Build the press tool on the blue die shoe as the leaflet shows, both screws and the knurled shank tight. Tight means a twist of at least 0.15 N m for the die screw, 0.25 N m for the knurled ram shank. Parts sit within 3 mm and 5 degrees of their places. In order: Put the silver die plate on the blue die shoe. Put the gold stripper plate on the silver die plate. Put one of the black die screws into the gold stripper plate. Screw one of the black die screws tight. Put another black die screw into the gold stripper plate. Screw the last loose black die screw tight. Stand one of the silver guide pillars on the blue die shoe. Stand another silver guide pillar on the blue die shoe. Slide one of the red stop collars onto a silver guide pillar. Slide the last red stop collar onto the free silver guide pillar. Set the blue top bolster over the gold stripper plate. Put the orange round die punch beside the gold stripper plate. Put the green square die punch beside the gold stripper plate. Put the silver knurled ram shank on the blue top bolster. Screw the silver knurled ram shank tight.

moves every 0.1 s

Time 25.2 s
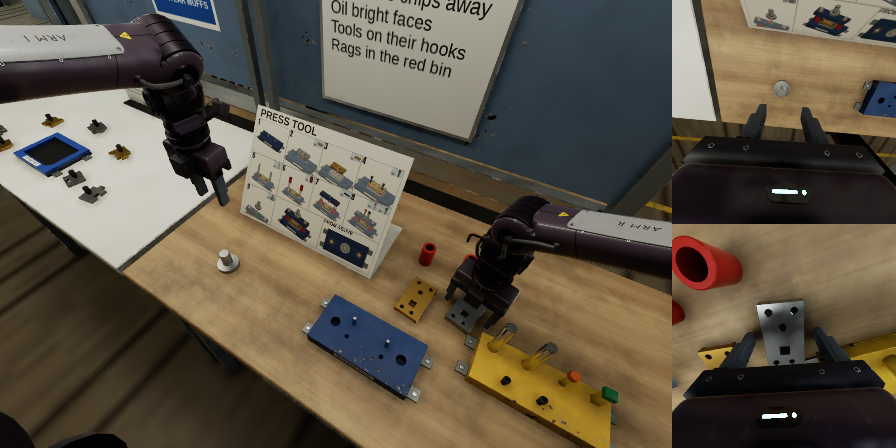C549 R576666330500600500571500429085e609554277 L440614367500600500586500449049e410523301

R501500499500500500460
R500500498500500500460
hold
R500499499500500500460
R500499499500500500460
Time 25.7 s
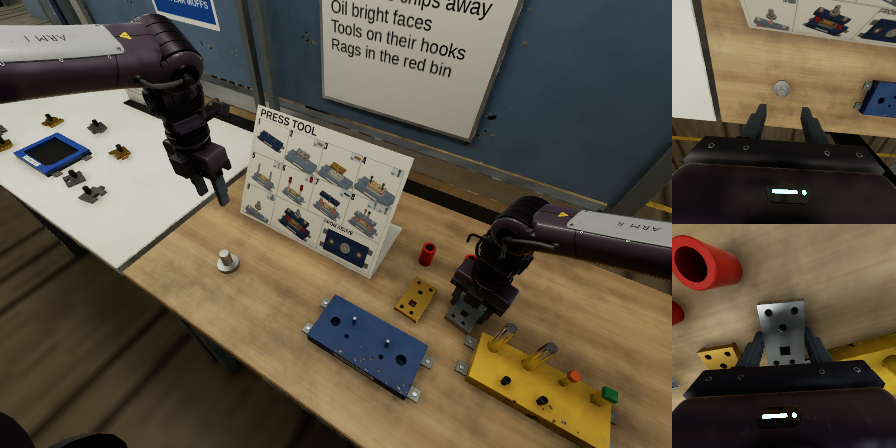C549 R576666330500600500571500429055e609554277 L440614367500600500586500449049e410523301

R500497498500500500490
R498487498500500500490
R494476496500497500490
R484472494501486500500e497483502
R473475490500474500500e493482506
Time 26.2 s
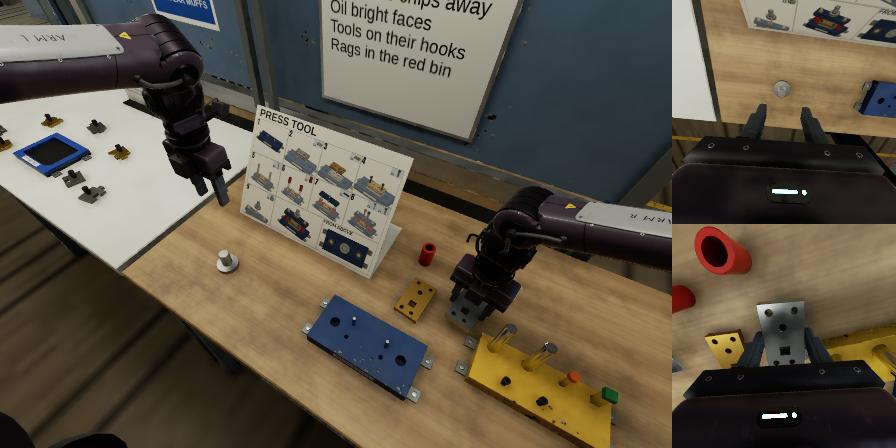C549 R572659328500600500577500436055e609550276 L440614367500600500586500449049e409523301

R466481488500468500500e489486509
R464486487500466500500e484489512
R462487486500466500500e482489513
R463487485500466500500e480488513
R463487485500466501500
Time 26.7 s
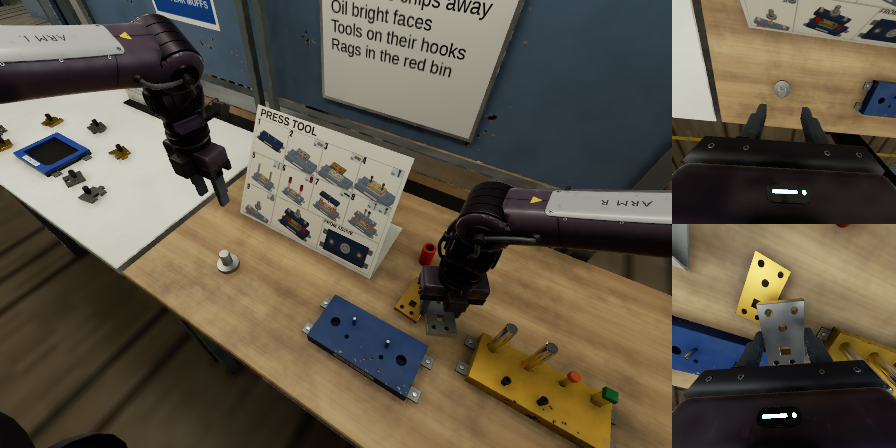C549 R553651321500600500600500495055e602542282 L440614367500600500586500449049e410523301

R463487486500466501500
R462487486500466500500
R463487486500466500500
R463488485500466500500
R464489486500467500500
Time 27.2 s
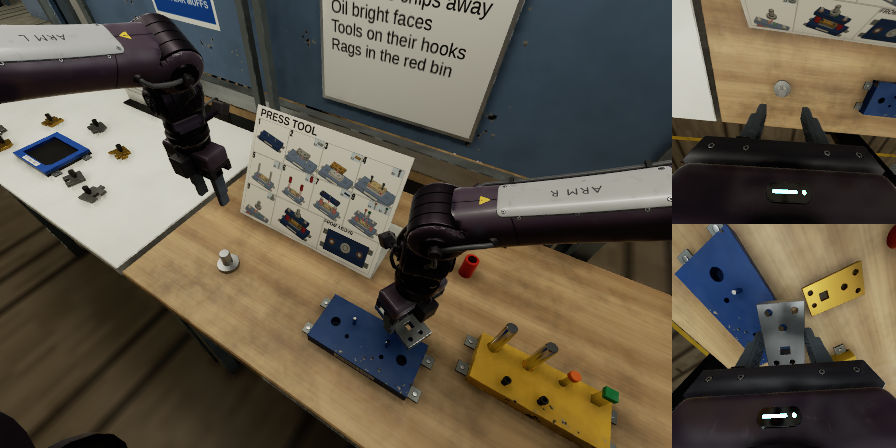C549 R532646314500600500582500558055e590536288 L440614367500600500586500449049e410523301

R467493487500468501500e472491509
R473500489500471501500e474495508
R483509492501483500500e481503507
R491515495501495500500
R497511498
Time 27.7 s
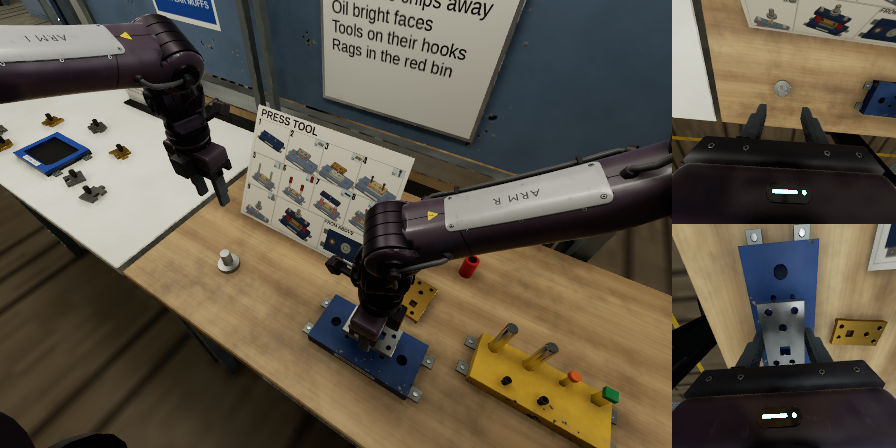C549 R520649310500600501552500585055e578536293 L441614367500600500586500449049e411523301

hold
hold
hold
R500497498500500500500
hold
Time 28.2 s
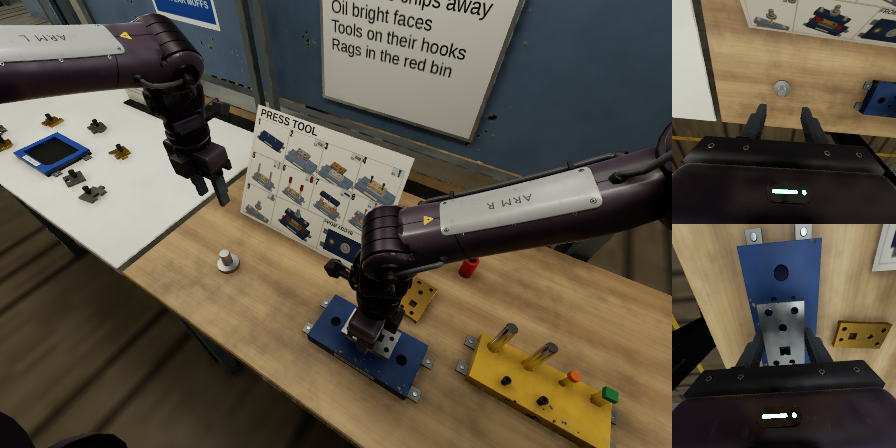C549 R519650310500600500552500585055e578537293 L440614367500600500586500449049e410523301

R500499500
R499501502
R499501502
R500501500
R500502499
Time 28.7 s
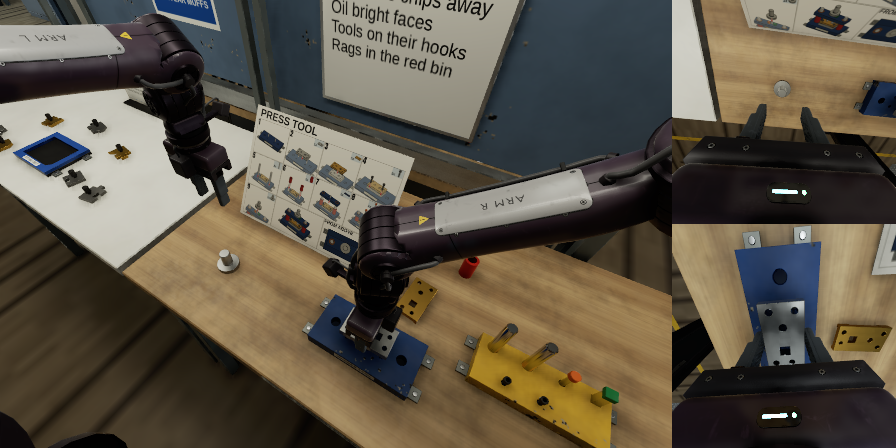C549 R519652311500600500552500585055e577538293 L440614367500600500586500449049e410523301

R500503498
R501502499
hold
R501500498
hold
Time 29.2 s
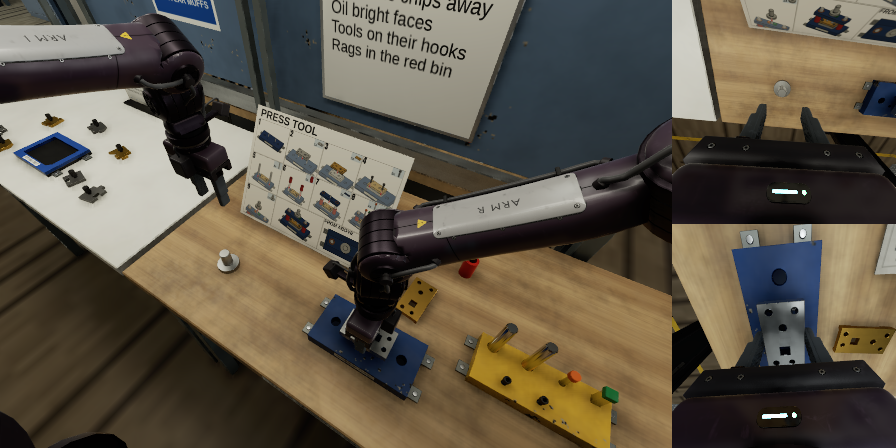C549 R519653311500600500553500585055e576539294 L440614367500600500586500449049e410523301

hold
R501505498
R501512498
R501513498
R501509498
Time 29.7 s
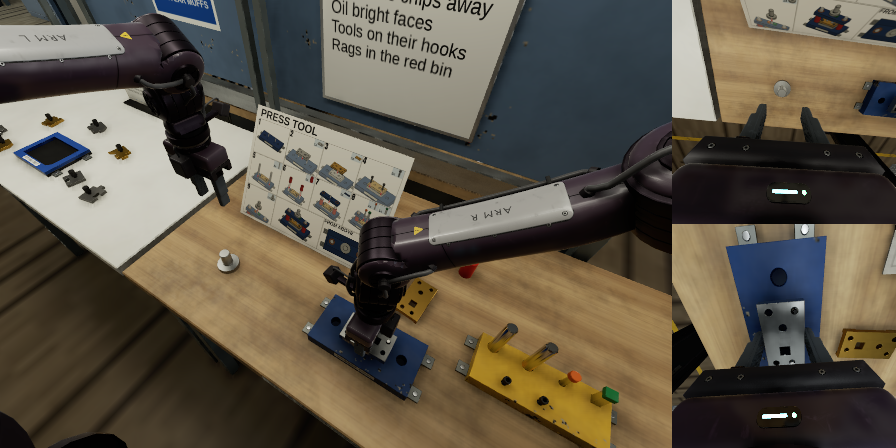C549 R519658311500600500553500585055e576543294 L440614367500600500586500449049e410523301

R501504498
hold
hold
hold
R501501498500500500514
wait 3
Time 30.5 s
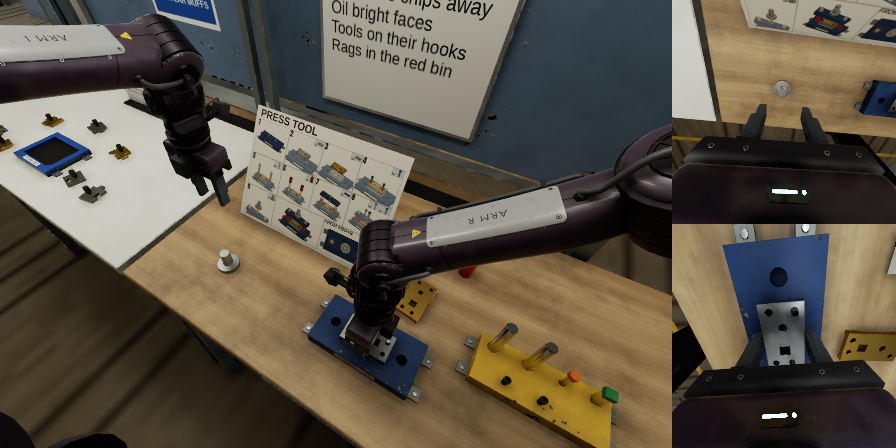C549 R519659311500600500553500585055e575543295 L440614367500600500586500449049e410523301

hold
hold
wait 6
R501499500
hold
hold
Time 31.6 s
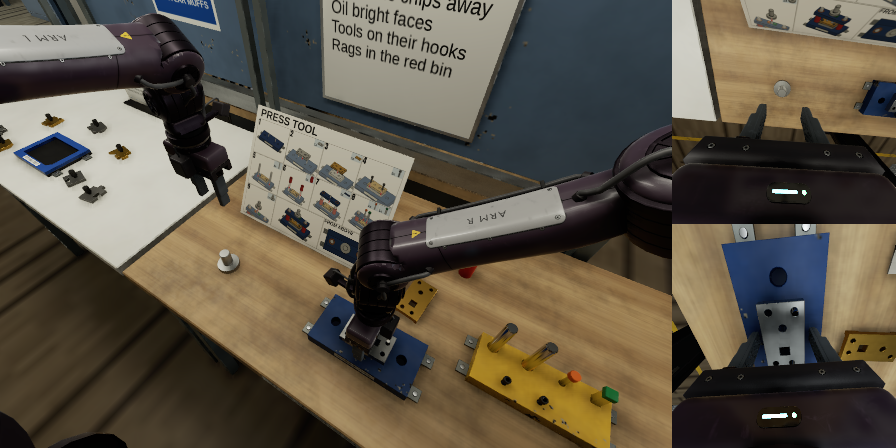C549 R519659311500600500553500585069e575544295 L440614368500600500586500449049e410523301

hold
R502488500
R504477502500501500510
R508477504500507500500
R512483507500515500500
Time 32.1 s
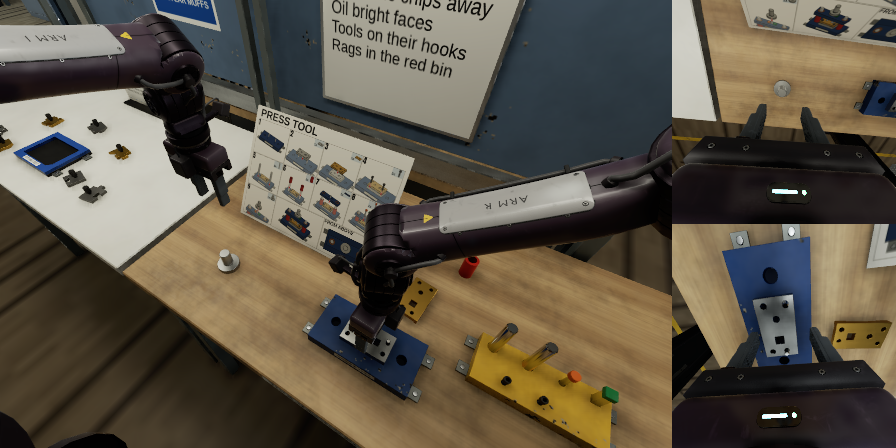C548 R521651313500600500559500581079e578539293 L440614368500600500586500449049e411523301

R514490510500523501500
R516495513500530500500
R518499514499533500500e512505497
R520501516500533500500
R521503516500533500500
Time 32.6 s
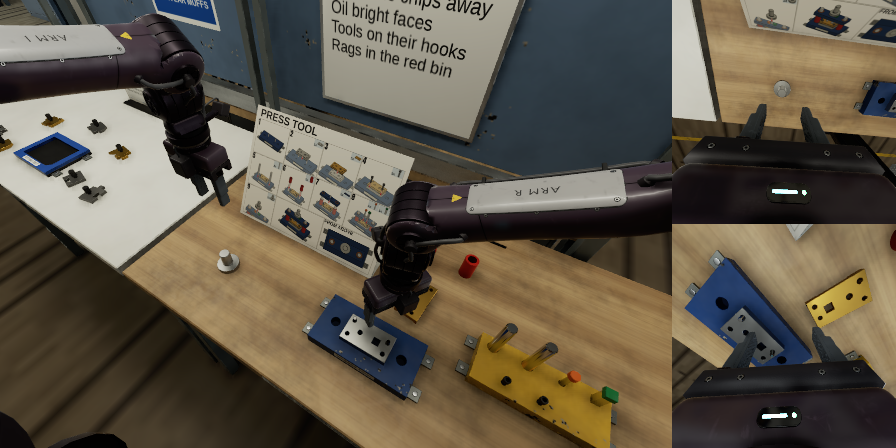C549 R529650320500600500591500541079e586541291 L440614368500600500586500449049e410523301

R521503516500533500500
R521502516500533500500
R521502517500533500500
R521503517500532500500
R520503516500532500500
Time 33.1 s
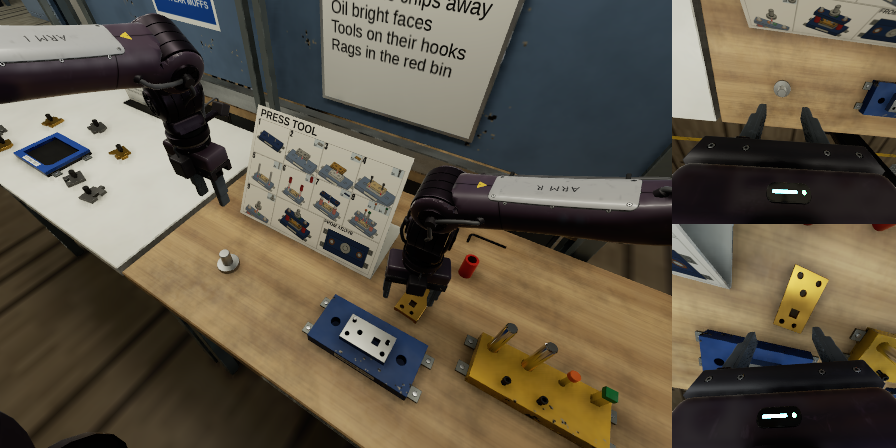C549 R541652331499600500596501472079e592547289 L440614367500600500586500449049e410523301

R520503515500533499500
R518506513500531499500
R512512509501520500500e498508502
R508515505501509500500e496509503
R504510502
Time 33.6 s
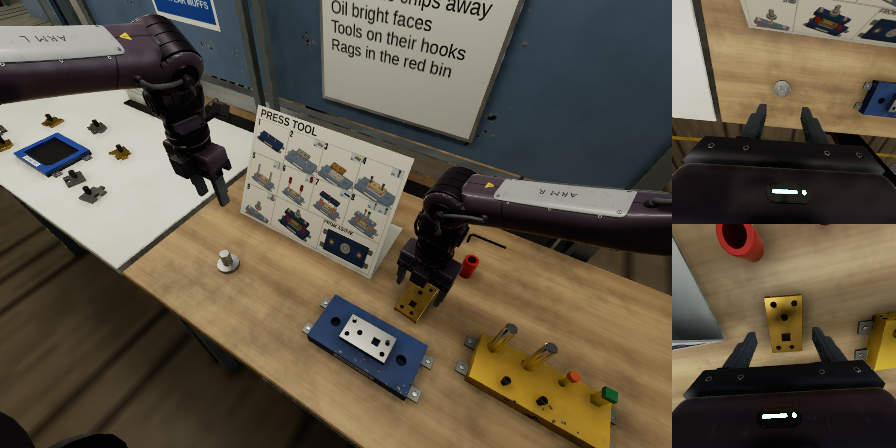C549 R548658337500600500578500438079e593552288 L440614367500600500586500449049e410523301

R501503499
hold
hold
R501507498
R502516498
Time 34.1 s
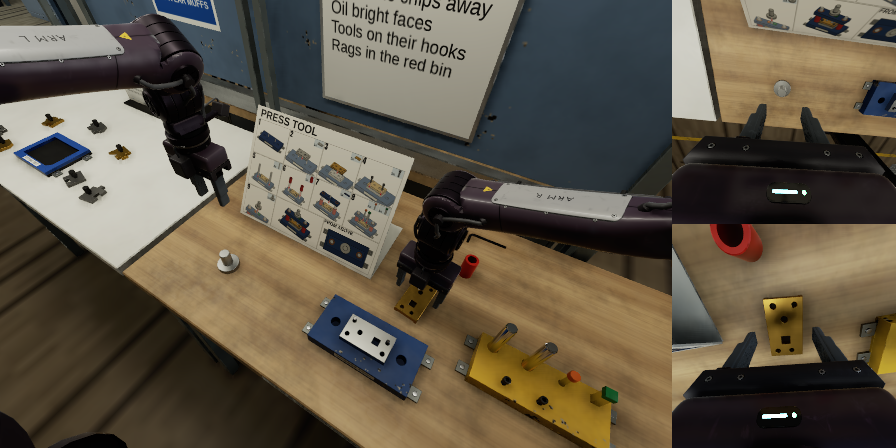C549 R548660337500600500579500438079e593554289 L440614367500600500586500449049e410523301

R502518498500501500500
R502515499
R501509498
hold
hold
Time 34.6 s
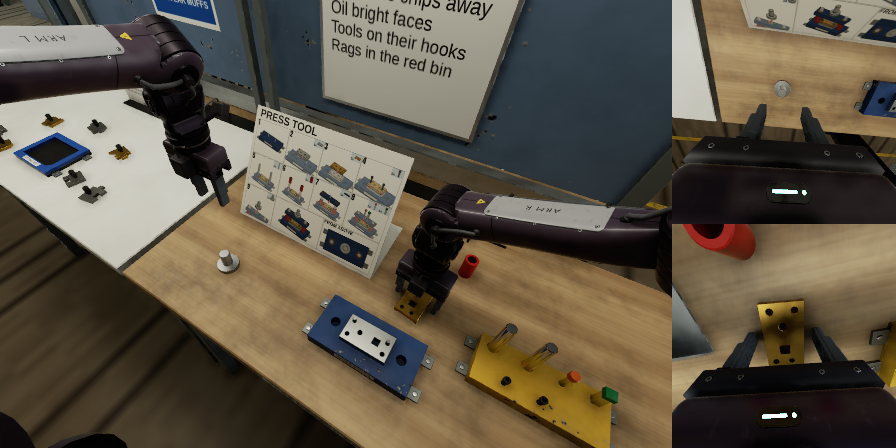C549 R549666336500600500578500437079e591558289 L440614367500600500586500449049e410523301

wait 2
R501499499500500500460
R501499499500500500460
R501499499500500500460
hold
R500500498500500500460
R500500498500500500460
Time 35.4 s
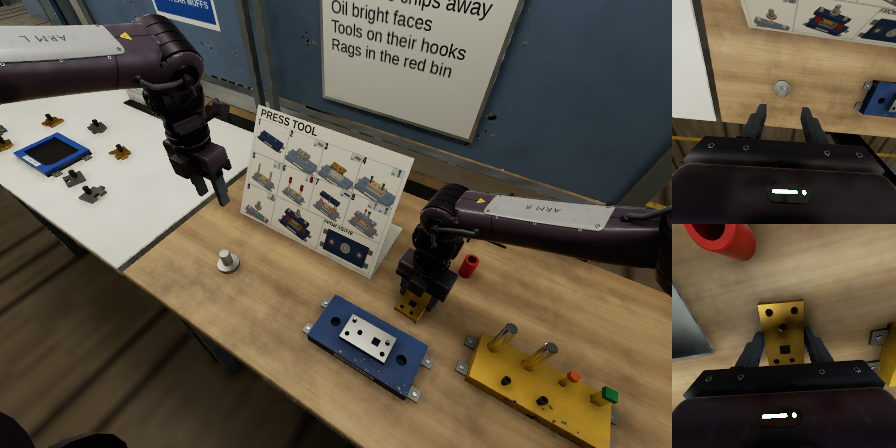C549 R549666337500600500578500437055e591558289 L440614367500600500586500449049e410523301

R500500498500500500490
R500500498500500500490
R500492498500500500490
R499480497
R496468496
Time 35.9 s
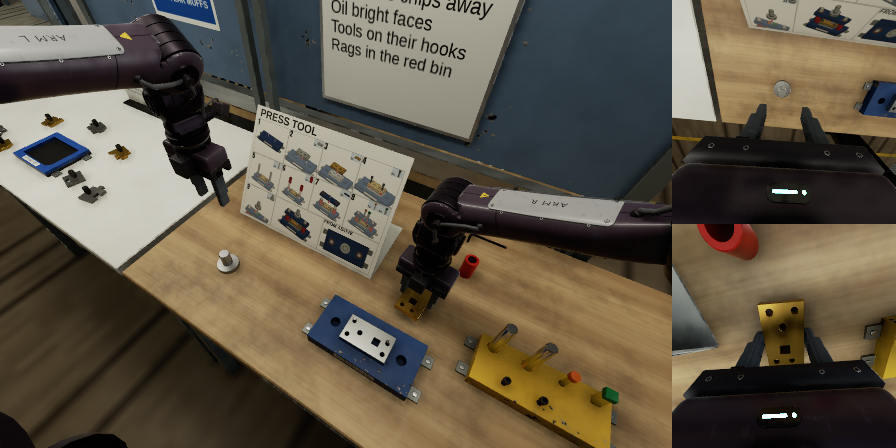C549 R548661336500600500578500437055e592556288 L440614367500600500586500449049e410523301

R491464490
R488469488500491501500
R488479488500477500500e497482501
R487486487500467500500e492484503
R485489486500464500500e492487503
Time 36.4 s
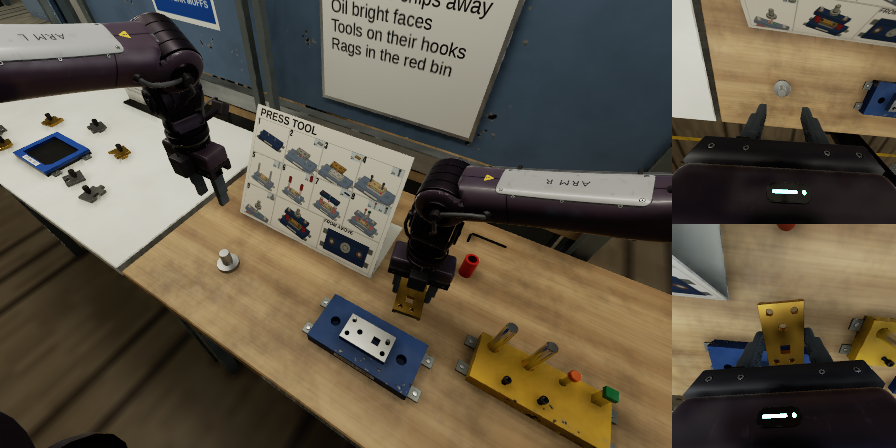C549 R541648330500600500596500470055e593546288 L440614367500600500586500449049e410523301

R483491484500465500500e492488503
R481494482500465500500e489490504
R480495481500465501500e488491504
R479496480500465501500e488492504
R479496480500465500500e485492505
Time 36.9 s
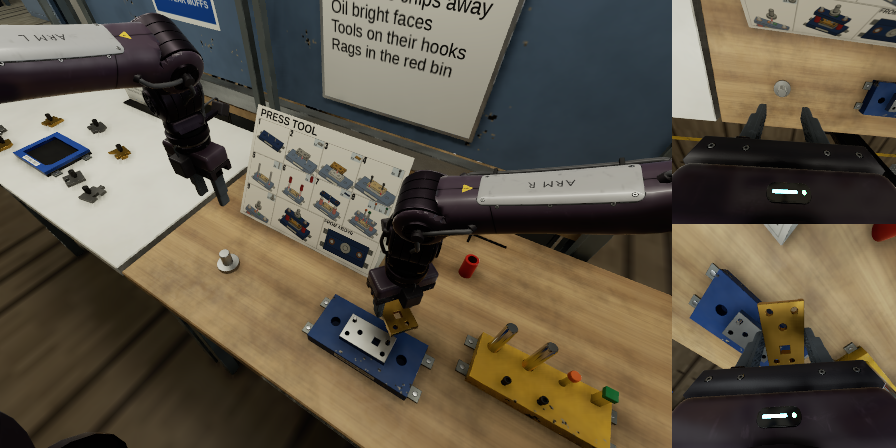C549 R530646321500600500593501537055e588540290 L440614367500600500586500449049e410523301

R479497480500465500500e484492505
R480498481500465500500e482492505
R481499481500465500500e481494505
R484503484500471501500e484498504
R490511489500483501500
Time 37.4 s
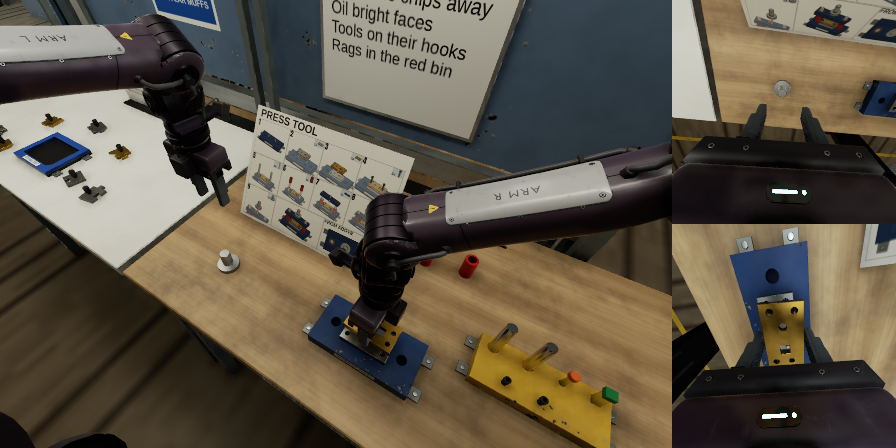C549 R520648312500600499555501583055e579536292 L440614367500600500586500449049e411523301

R496511494500493500500
R499505498
hold
hold
hold
hold
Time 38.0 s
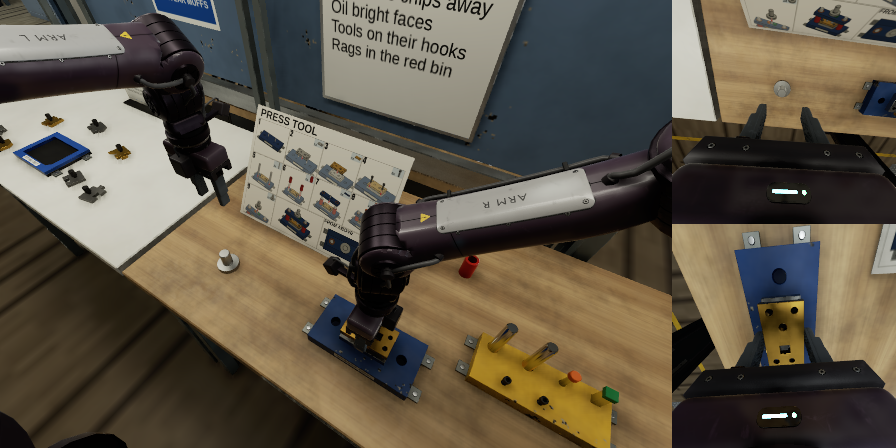C549 R519651311500600499552501585055e577538293 L440614367500600500586500449049e410523301

R500501499
R500504499501500500500
R500505498
R500504498
R501502499
